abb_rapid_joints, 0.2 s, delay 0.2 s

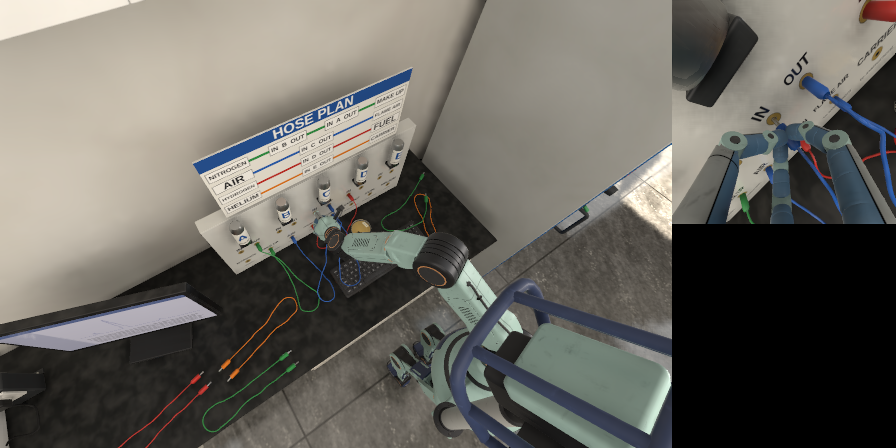R joints -24 38 93 74 -28 110, 677 194 167, 80 -11 -60, -60 -18 -78, 2, tips 0 -4 140, 11 4 144, -12 2 144. Torso joints 268. Base. Camera 164 454 1216, 39 -26 -89, -53 -85 1
MoveAbsJ [-23.8,37.8,92.8,73.7,-27.9,110.3], vmax, fine, tool0;
g_MoveTo 2.3;
Set_thumb [0.0,-3.7,140.5];
Set_index [10.7,4.5,144.4];
Set_middle [-12.0,2.1,144.0];
Set_torso [267.9];
Set_base [0.0,0.0,0.0];

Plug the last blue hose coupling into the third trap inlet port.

MoveAbsJ [-23.5,38.5,91.3,74.1,-27.7,109.5], vmax, fine, tool0;
g_MoveTo 0.2;
Set_thumb [0.0,-1.1,138.9];
Set_index [-5.5,-2.3,134.8];
Set_middle [5.2,-1.7,134.6];
